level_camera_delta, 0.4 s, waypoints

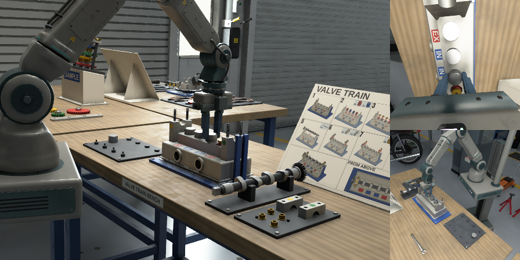R 59 303 1354, 0 100 0, 78 0 63, 32. Base. Camera 1244, 1 21 98, 100 -4 0

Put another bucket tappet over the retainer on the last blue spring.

R500503500500500500511 B500500500
